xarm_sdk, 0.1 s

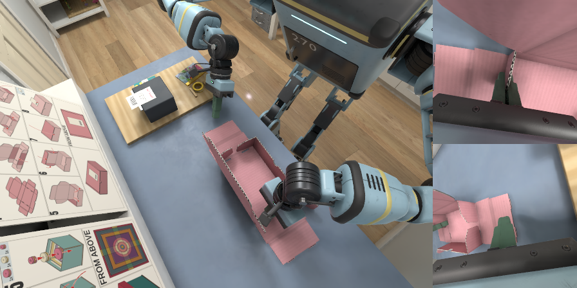R 452 -113 63, 50 31 -81, -19 -87 -45, 0. L 562 219 17, 25 -6 -97, -25 -97 0, 2. Camera 723 239 687, -28 -38 -88, -73 68 -6
right.set_servo_cartesian([451.6, -112.7, 63.1, -151.0, -22.1, -24.1])
right.set_gripper_position(0)
left.set_servo_cartesian([561.6, 219.0, 16.8, -179.9, -14.8, -14.7])
left.set_gripper_position(18)

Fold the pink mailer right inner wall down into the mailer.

right.set_servo_cartesian([448.0, -128.3, 54.9, -149.6, -20.5, -24.6])
right.set_gripper_position(1)
left.set_servo_cartesian([560.6, 217.8, 1.0, -179.8, -13.4, -15.2])
left.set_gripper_position(0)
